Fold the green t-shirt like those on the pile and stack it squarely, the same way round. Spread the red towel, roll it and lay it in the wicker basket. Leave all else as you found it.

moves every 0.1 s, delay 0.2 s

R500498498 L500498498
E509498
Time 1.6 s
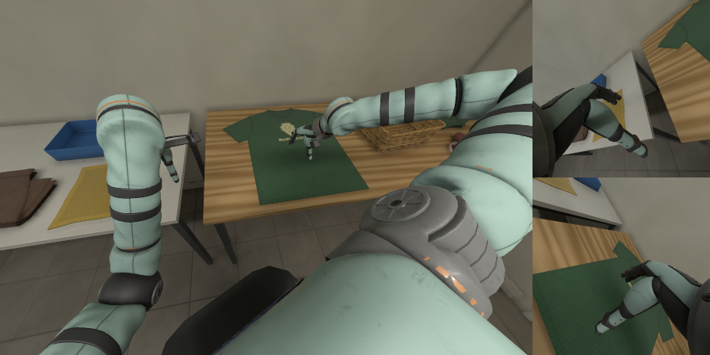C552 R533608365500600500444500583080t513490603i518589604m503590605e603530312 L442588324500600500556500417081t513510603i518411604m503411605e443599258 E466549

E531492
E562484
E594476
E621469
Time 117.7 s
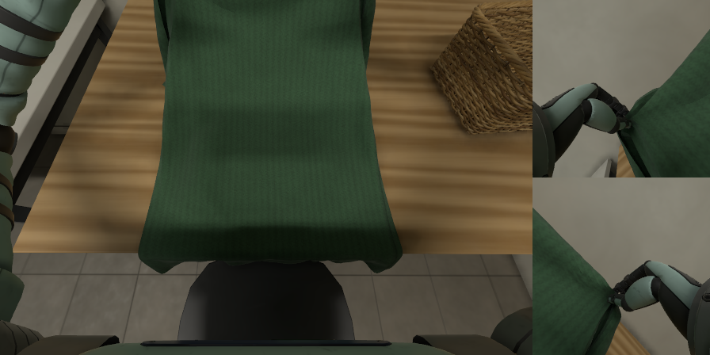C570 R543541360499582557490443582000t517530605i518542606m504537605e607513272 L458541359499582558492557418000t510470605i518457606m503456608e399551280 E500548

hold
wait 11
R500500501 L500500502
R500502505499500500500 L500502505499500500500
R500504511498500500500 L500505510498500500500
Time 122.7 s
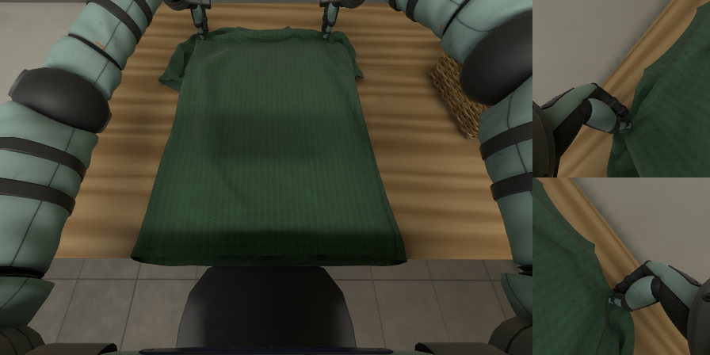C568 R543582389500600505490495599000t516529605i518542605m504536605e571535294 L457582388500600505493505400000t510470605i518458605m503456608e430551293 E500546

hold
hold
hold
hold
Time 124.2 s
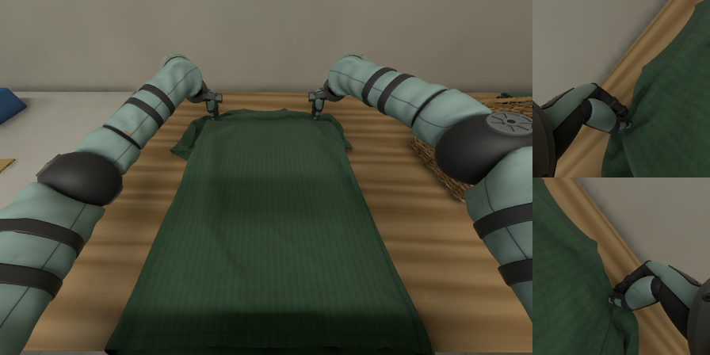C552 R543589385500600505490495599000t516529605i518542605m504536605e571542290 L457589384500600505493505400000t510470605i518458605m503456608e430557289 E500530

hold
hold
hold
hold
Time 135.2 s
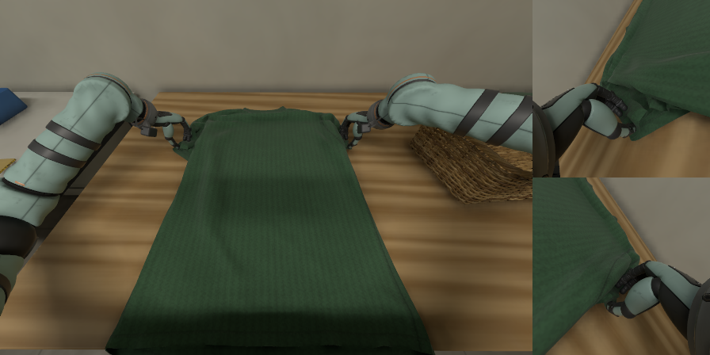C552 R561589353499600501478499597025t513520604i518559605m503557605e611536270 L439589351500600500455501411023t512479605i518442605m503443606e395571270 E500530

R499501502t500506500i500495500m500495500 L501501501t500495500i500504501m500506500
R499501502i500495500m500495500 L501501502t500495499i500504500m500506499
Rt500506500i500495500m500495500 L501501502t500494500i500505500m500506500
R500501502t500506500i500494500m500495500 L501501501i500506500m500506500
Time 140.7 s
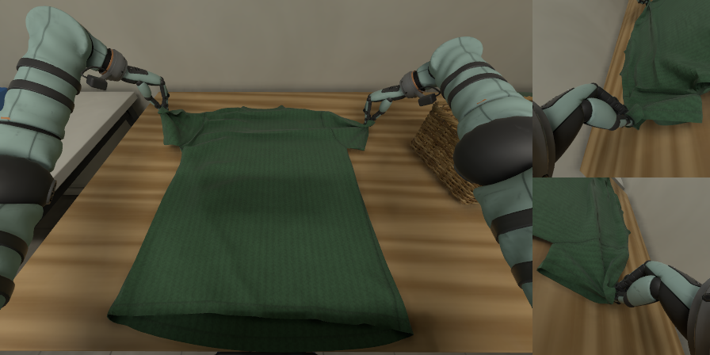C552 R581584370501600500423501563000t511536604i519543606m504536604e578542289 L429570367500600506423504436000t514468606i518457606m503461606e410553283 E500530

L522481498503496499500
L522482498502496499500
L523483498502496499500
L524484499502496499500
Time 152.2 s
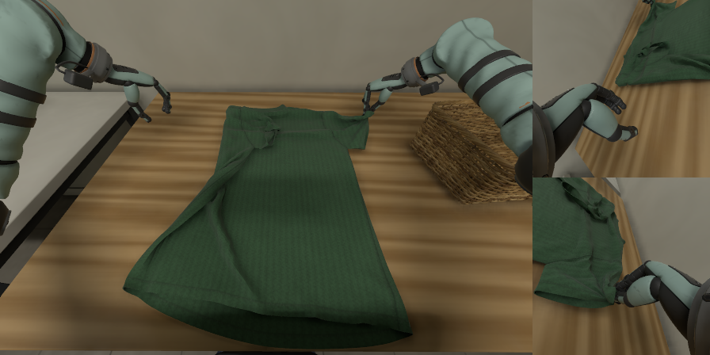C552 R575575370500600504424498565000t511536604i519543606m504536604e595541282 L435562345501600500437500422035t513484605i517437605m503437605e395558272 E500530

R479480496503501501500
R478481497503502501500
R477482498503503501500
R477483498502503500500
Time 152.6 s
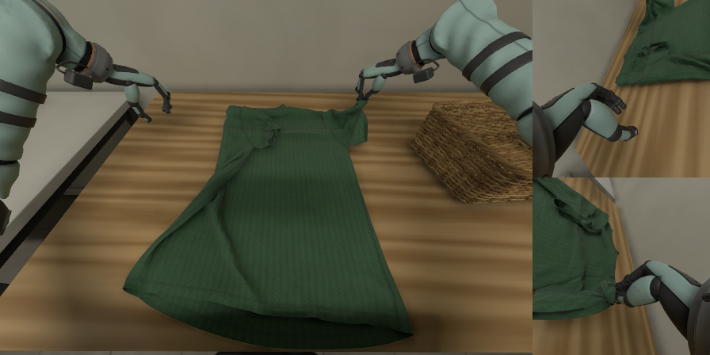C552 R566566369500600509425494566000t511536604i519543606m504536604e597538280 L435562345501600500437500422035t513484605i517437605m503437605e395558272 E500530

R477483498502503500500
R476484498502503501500
R476485497502503501500e490491504
R476486497502502501500
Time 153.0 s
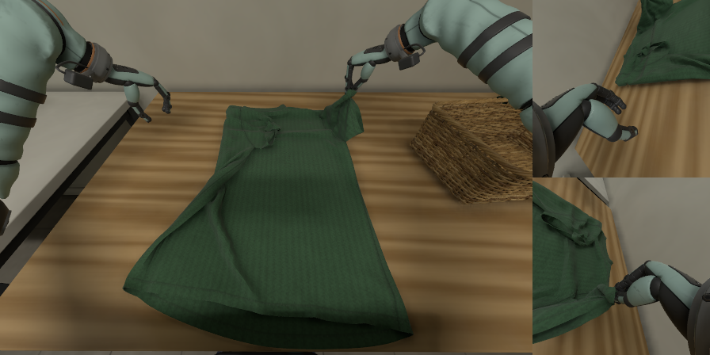C552 R556559369500599512428492569000t511536604i519543606m504536604e595534281 L435562345501600500437500422035t513484605i517437605m503437605e395558272 E500530

R475486498502502501500
R474489498502503501500
R474491498502503501500
R474494498503503500500
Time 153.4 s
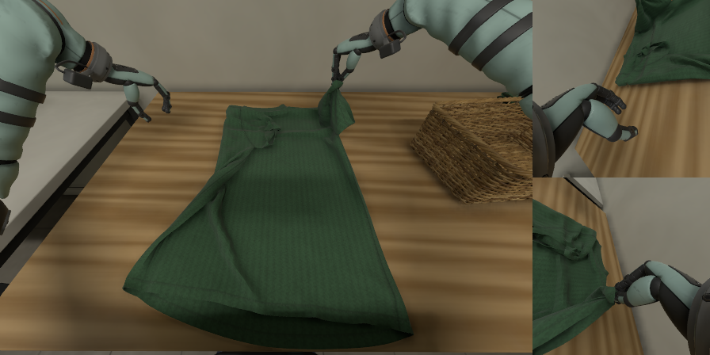C552 R545553369499599515431489572000t511536604i519543606m504536604e592530282 L435562345501600500437500422035t513484605i517437605m503437605e395558272 E500530

R472497498503504500500
R473500497502504499500
R473503497502504499500
R474506498502504499500
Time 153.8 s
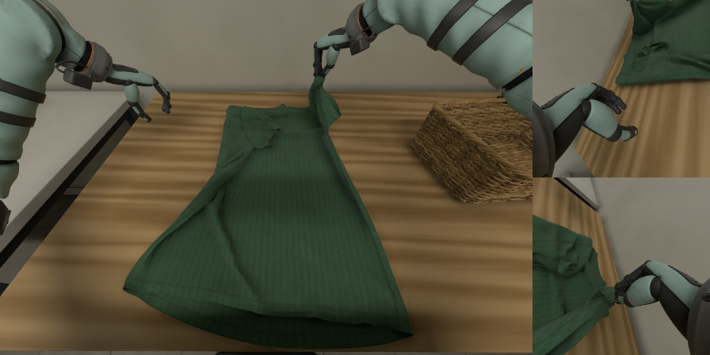C552 R533551369500598518435486575000t511536604i519543606m504536604e587528283 L435562345501600500437500422035t513484605i517437605m503437605e395558272 E500530

R474508498501504499500e480498506
R475509498501504499500
R476509498502504499500
R476511498502504499500
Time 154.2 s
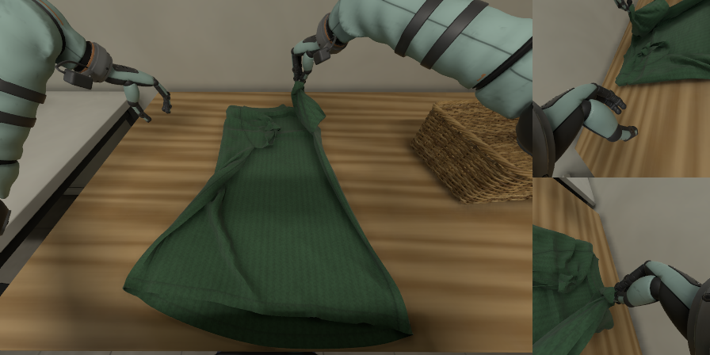C552 R521555368503598520440486579000t511536604i519543606m504536604e581527285 L435563345501600500437500422035t513484605i517437605m503437605e395558272 E500530

R476512498502504499500
R477513498502505499500
R478514498502505499500
R479515498501504499500
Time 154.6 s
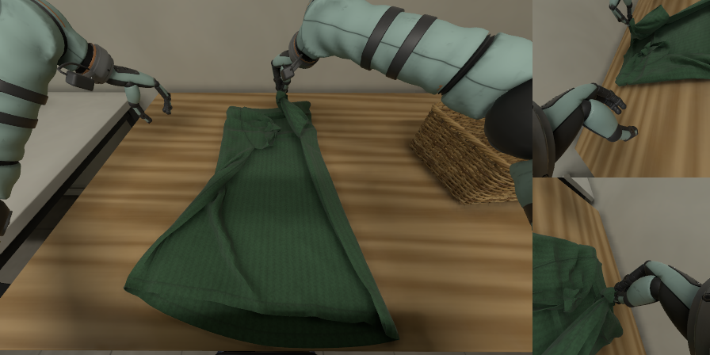C552 R510560368506597522445485582000t511536604i519543606m504536604e573527288 L435563345501600500437500422035t513484605i517437605m503437605e395559272 E500530

R480517498500503498500
R481518498500503498500
R482519498500503498500
R484520498500503498500
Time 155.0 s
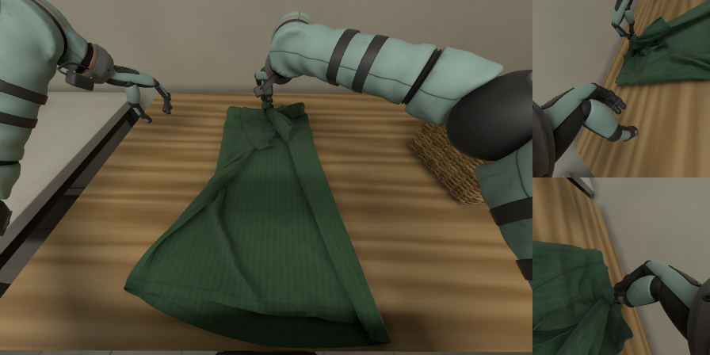C552 R500568368510597523450485585000t511536604i519543606m504536604e564530289 L435563345501600500437500422035t513484605i517437605m503437605e395559272 E500530

R485520498501503498500
R488519498501502498500e479510501
R491518498500502498500
R495512498500502498500
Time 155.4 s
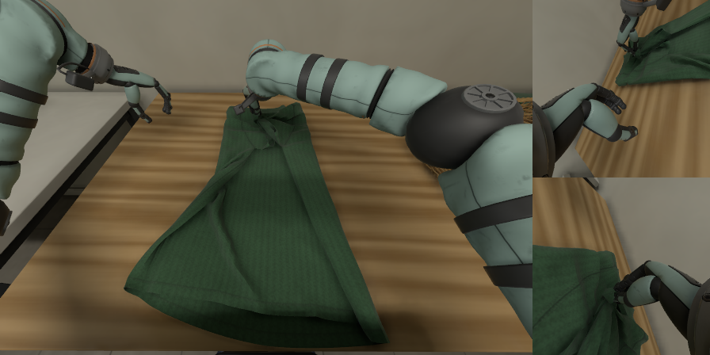C552 R493577368514596522453487587000t511536604i519543606m504536604e555534290 L435563345501600500437500422035t513484605i517437605m503437605e395559272 E500530

R499506498
R500502498
hold
hold
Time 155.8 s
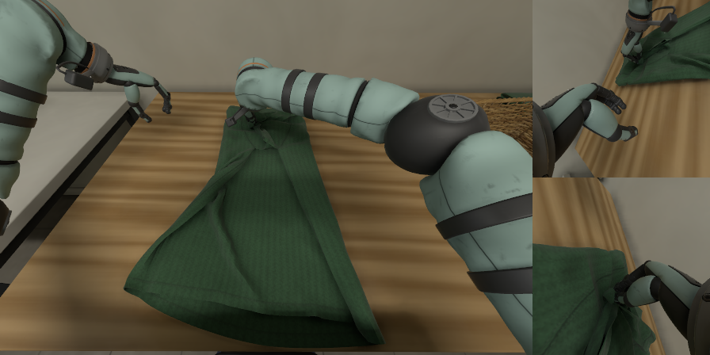C552 R490584368518596522455488589000t511536604i519543606m504536604e550536290 L436563345501600500437500422035t513484605i517437605m503437605e395558272 E500530

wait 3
R500500498
R499502499
R498504499
R497503498
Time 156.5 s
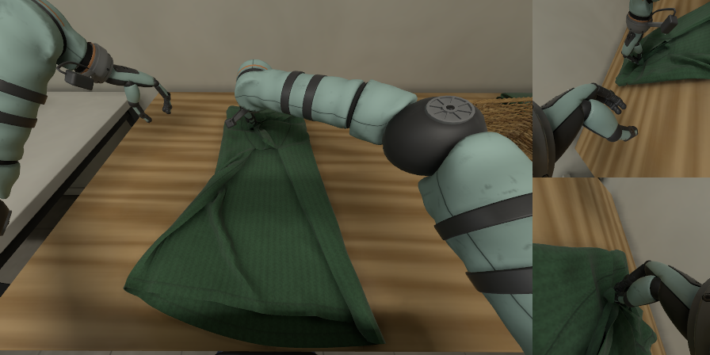C552 R489584368518596522455488589000t511536604i519543606m504536604e550537290 L435563345501600500437500422035t513484605i517437605m503437605e395558272 E500530

R499501498
hold
hold
hold
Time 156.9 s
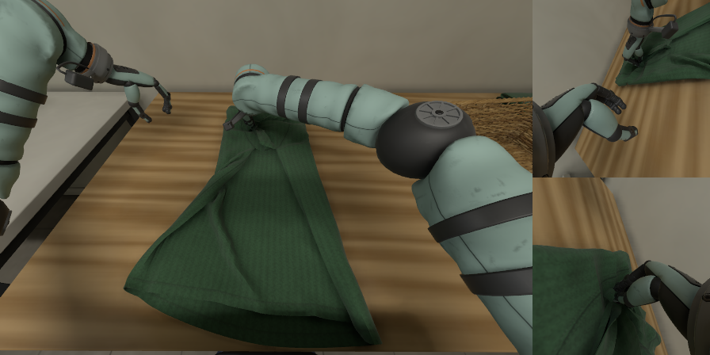C552 R488586368518596522455488589000t511536604i519543606m504536604e548538290 L435563345501600500437500422035t513484605i517437605m503437605e395558272 E500530

hold
hold
R502499498
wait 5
Rt505525487i497483491m500498497
Rt503502497i499504499m499511501
Rt502481501i500517500m499525503
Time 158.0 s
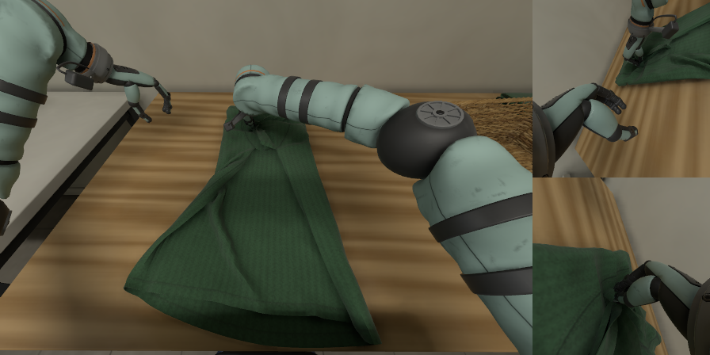C552 R488586368518596522455488589000t511536604i519543606m504536604e549538290 L435563345501600500437500422035t513484605i517437605m503437605e395558272 E500530

Rt503477501i499518500m501523502
Rt502475501i498518499m501517501
Rt501488499i499508499
Rt500497500i500502500
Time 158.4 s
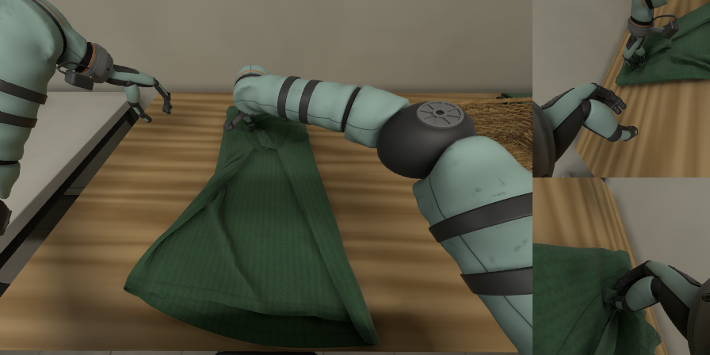C552 R488586368518596522455488589019t512525605i519557606m502556606e549538290 L435563345501600500437500422035t513484605i517437605m503437605e395558272 E500530

hold
hold
Rt500501500i500499500
hold
hold
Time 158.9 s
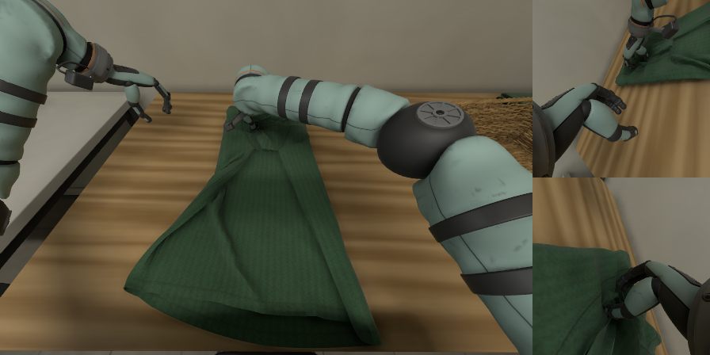C552 R488586368518596522455488589035t513515604i518563606m503563605e549538290 L435563345501600500437500422035t513484605i517437605m503437605e395558272 E500530

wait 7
R501493498499500501500
R501486497 L501498497
R502475497499500501500 L501498493500499501500
R503467496498501502500 L501498488500498501500
R509464490497501504500 L502498483500497500500e494506494
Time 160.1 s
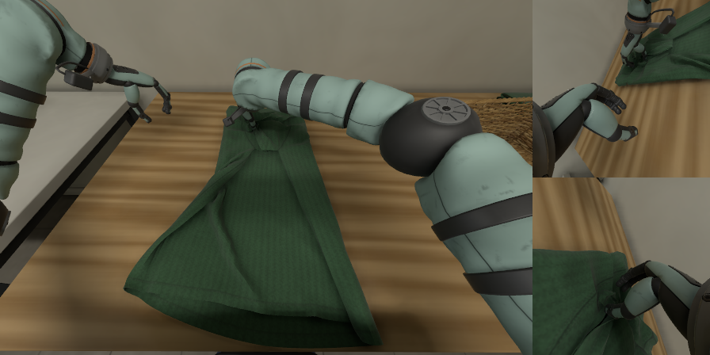C552 R488582368517596521455489589035t513515604i518563606m503563605e549537290 L436563345500600500437500422035t513484605i517437605m503437605e395558272 E500530

R518465485496501506500 L502499479500496500500
R529473481496501506500e538481497 L504499480500496500500
R538481477496502506500e548485494 L504499483500496500500
R542487474496502505500e550491492 L504500484500496500500
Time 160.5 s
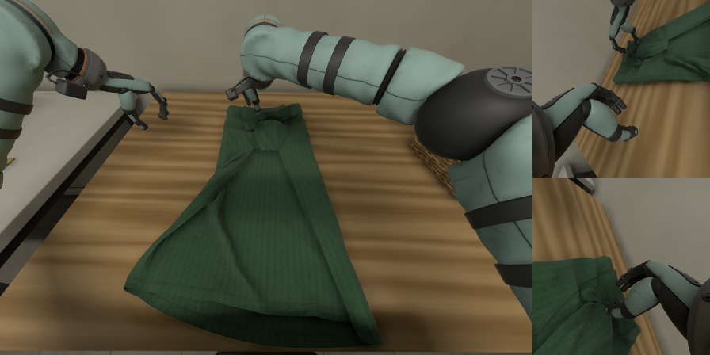C552 R494568363510598516457490590035t513515604i518563606m503563605e556529289 L436563337500600500441500419035t513484605i517437605m503437605e391559268 E500530

R542491472496501505500e549494489 L505500485500497500500
R540493471496501505500 L505500485499497500500
R539495469496502505500 L505499484499497500500
R536498466496502503500 L505500483500497500500
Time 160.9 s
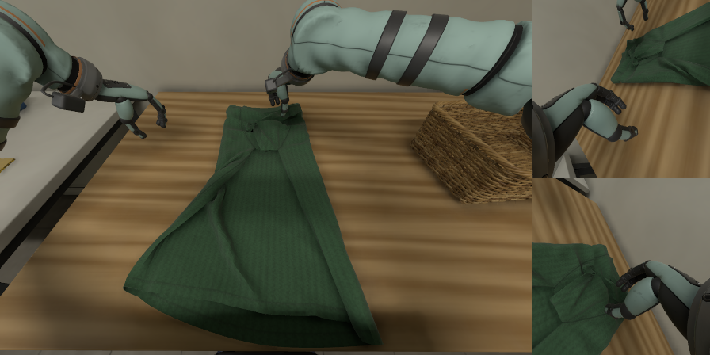C552 R511563352503599511460491591035t513515604i518563606m503563605e579523285 L438563331500600500446500416035t513484605i517437605m503437605e386560264 E500530

R533500463496501501500 L505501484500497500500
R531501461496501500500 L505502484500497500500
R530502460496502499500 L506501484500497500500
R528503459496502499500 L506501485499497500500
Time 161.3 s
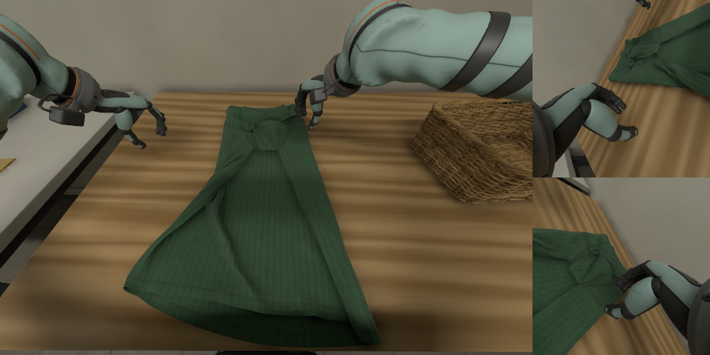C552 R526562337499600507462493592035t513515604i518563606m503563605e598521276 L439564324500600500450500413035t513484605i517437605m503437605e383558260 E500530

R526504458 L506502486499497500500
R524505458497501500500 L506502486500498500500
R523505458496501500500 L506502486500498500500
R521505461497501500500 L505501487500498500500e500503499
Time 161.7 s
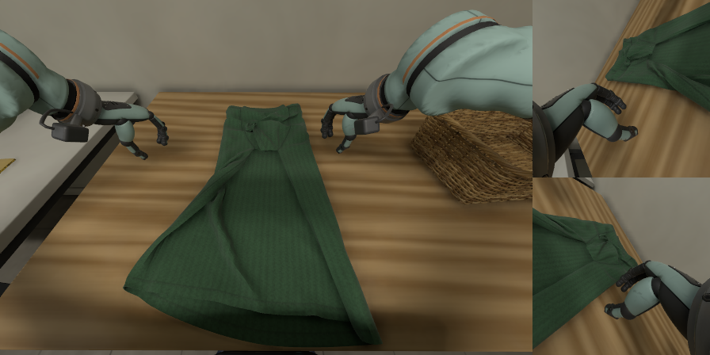C552 R538564320500600504464496593035t513515604i518563606m503563605e612520264 L442566318500600500454500411035t513484605i517437605m503437605e381557257 E500530

R518505467498501500500 L505501489500498500500e500503500
R512504476498501500500 L504501492
R507502485 L502500496
R503500493 L500499498
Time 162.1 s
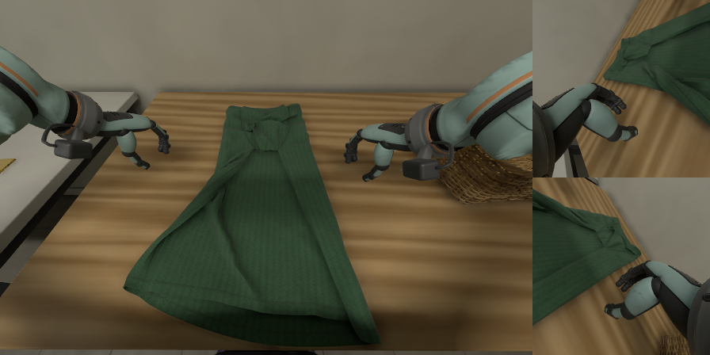C552 R546567305499600501466499594035t513515604i518563606m503563605e621520251 L444567313499600500457500410035t513484605i517437605m503437605e379557256 E500530

hold
hold
hold
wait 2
R499499499
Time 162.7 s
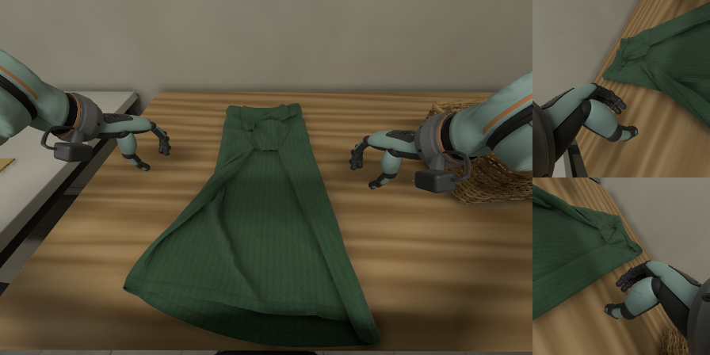C552 R547567302499600500466500594035t513515604i518563606m503563605e623521247 L445567312499600500457500410035t513484605i517437605m503437605e379556255 E500530

hold
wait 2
B496500500
B485500501
R500497497500500500500 B470501502
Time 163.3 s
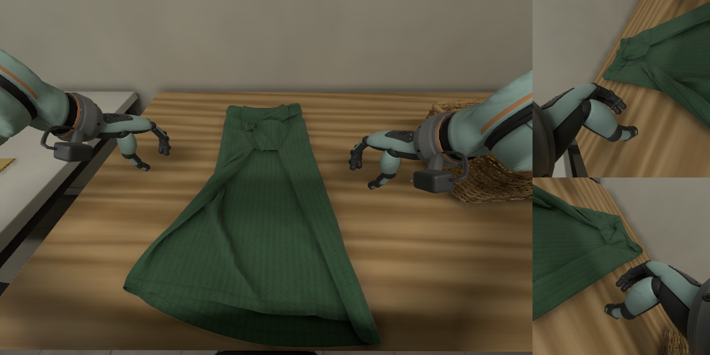C552 R547567302499600500466500594035t513515604i518563606m503563605e623521248 L445567312499600500457500410035t513484605i517437605m503437605e379556255 E500530

B457502502
B449502502
B445501503
B446501503
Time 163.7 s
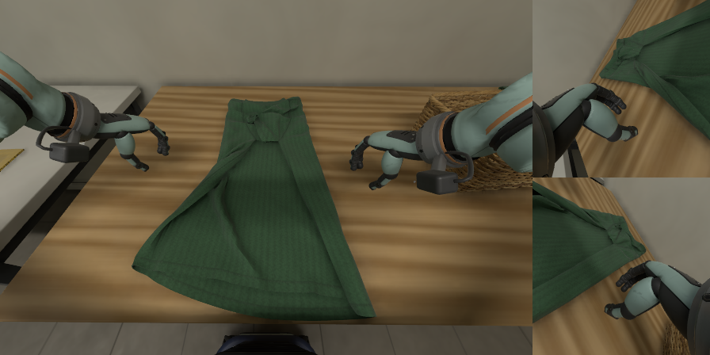C552 R547567301499600499466500594035t513515604i518563606m503563605e623520245 L444567311499600500457500410035t513484605i517437605m503437605e378555253 E500530

B453501503
B464501502
R500500502 B479501501
hold
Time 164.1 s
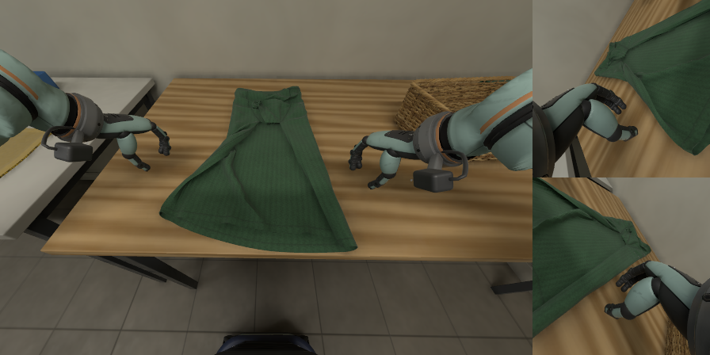C552 R547567302499600500466500594035t513515604i518563606m503563605e623521249 L445567313499600500457500410035t513484605i517437605m503437605e379557256 E500530

hold
hold
hold
hold
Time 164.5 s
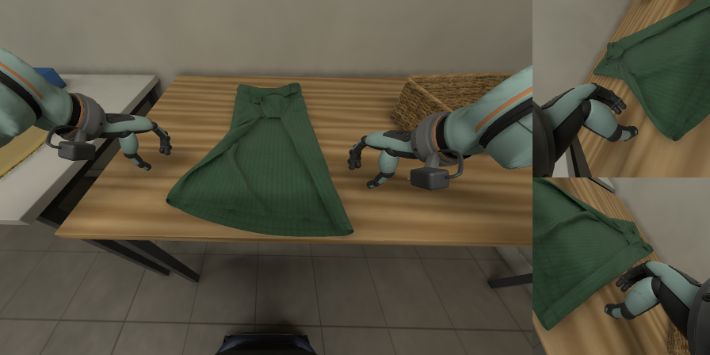C552 R547568303499600499466501594035t513515604i518563606m503563605e623521249 L445568313500600500457500410035t513484605i517437605m503437605e379557256 E500530

hold
hold
hold
hold
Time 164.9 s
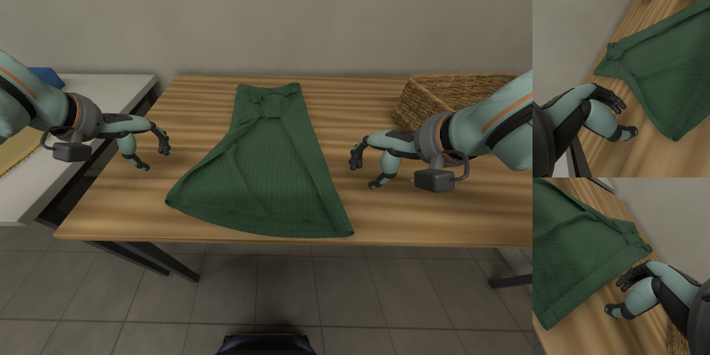C552 R547567302499600500466500594035t513515604i518563606m503563605e623521248 L445567312499600500457500410035t513484605i517437605m503437605e379557256 E500530

hold
B497500500
B486500500
B471500500
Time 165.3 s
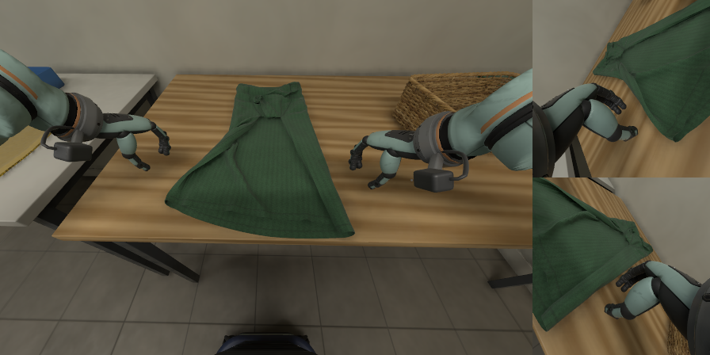C552 R547567302499600500466500594035t513515604i518563606m503563605e623521248 L445567312499600500457500410035t513484605i517437605m503437605e379556255 E500530

B462500500
B462500500
B472500500
B488500500
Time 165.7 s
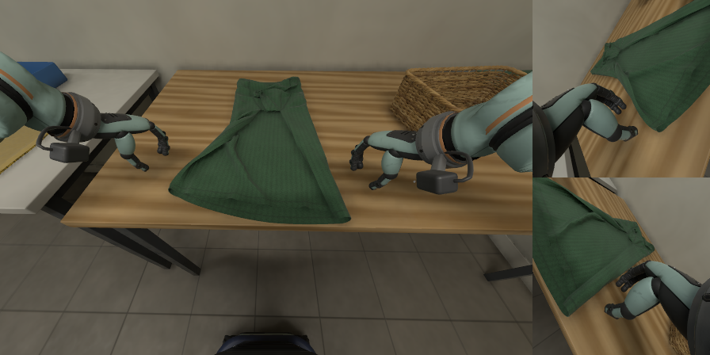C552 R547567301499600500466500594035t513515604i518563606m503563605e623520246 L445567311499600500457500410035t513484605i517437605m503437605e379556254 E500530

hold
hold
hold
hold
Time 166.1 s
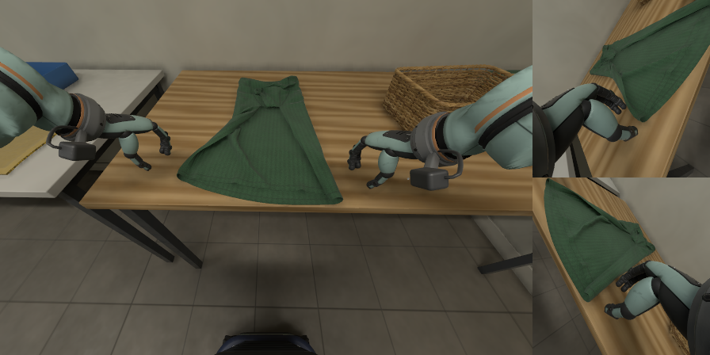C552 R547568303499600499466500594035t513515604i518563606m503563605e623521249 L445568313499600500457500410035t513484605i517437605m503437605e379557257 E500530

hold
hold
hold
hold
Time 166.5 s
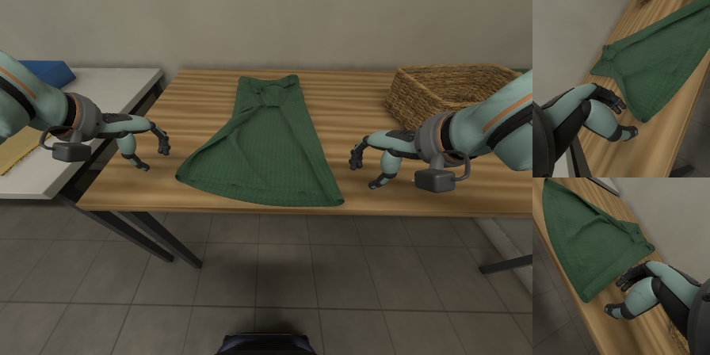C552 R547567302499600500466500594035t513515604i518563606m503563605e623521248 L445567312499600500457500410035t513484605i517437605m503437605e379556256 E500530

hold
R498500500500501500500i500499500m500499500 L501500502500499500500i500499500
R495504503500502500500t500505499i500496499m500498499 L503503508500497500500t500494499i500503500m500501500
R491509508500504500500t500502500i500499500m500498500 L506509517500494500500t500499500i500502500
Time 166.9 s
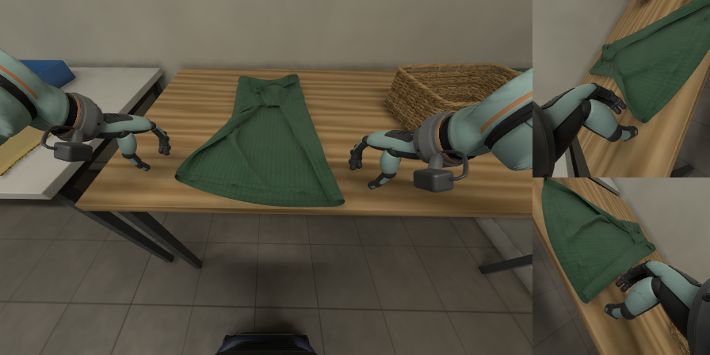C552 R547567302499600499466500594035t513515604i518563606m503563605e623520248 L445567312499600500457500410035t513484605i517437605m503437605e379556255 E500530

R488513511501507500500t500505500i500497500m500498500 L508513524500490500500t500494499i500504500m500502500
R487517512501509500500t500499500i500501500m501500500 L508517526501487500500t500501500i501500500m500501500
R488520510501509499500t500499500 L507520522501486500500i500499500
R493524505501506499500m500501500 L505524512501490500500
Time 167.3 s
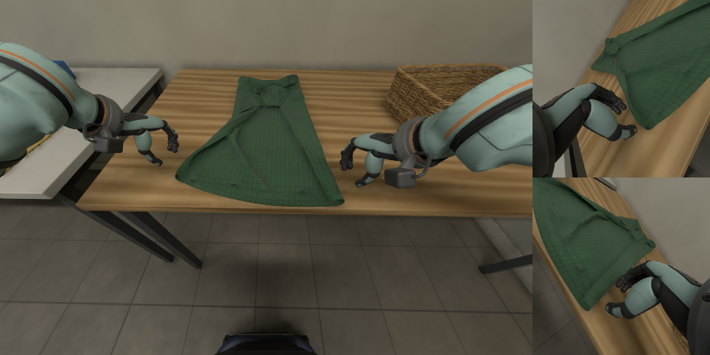C552 R543571306499600500473500596030t513518604i518561605m503561605e619521255 L447572320499600499465499406030t513481604i517439605m503438605e383559261 E500530

R498526500500503500500 L502526503e505523499
R500520498 L500520499501499499500
R500512498 L500512498
R500505499 L500505498
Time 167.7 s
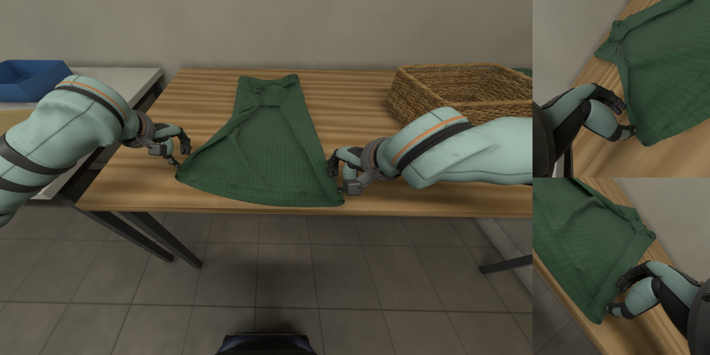C552 R540582308500600500482500598031t513518604i518562605m504562605e615525262 L449582326499600500479500402031t513482604i517438605m503439605e387565263 E500530

hold
hold
hold
R500499499 L500499500
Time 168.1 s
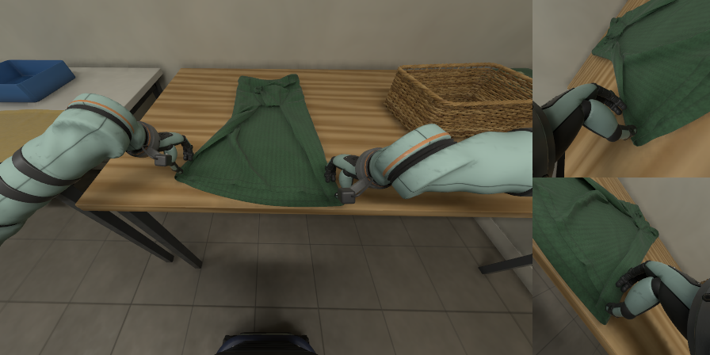C552 R540586308500600500482500598031t513518604i518562605m503562605e615527263 L449586326500600500479500402031t513482604i517438605m503439605e387568262 E500530

R500501499 L500501500
R500503499 L500502499
R500503499 L500503499
R500503499 L501503499
R500503499 L501503499
